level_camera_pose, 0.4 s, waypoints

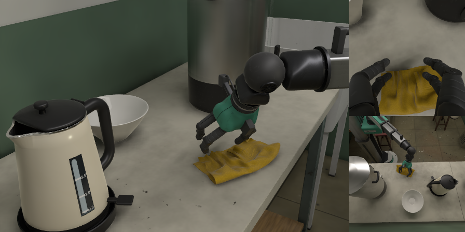R 94 433 757, -25 83 50, 90 1 43, 72, tips 18 -44 147, 18 44 146, -18 44 147, -18 -44 147. Camera 479, -1 44 90, 100 3 0
R524608439475583550590501543072t500500500i500500500m500500500r500500500

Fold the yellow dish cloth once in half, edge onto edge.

R524609440476585547590501544072
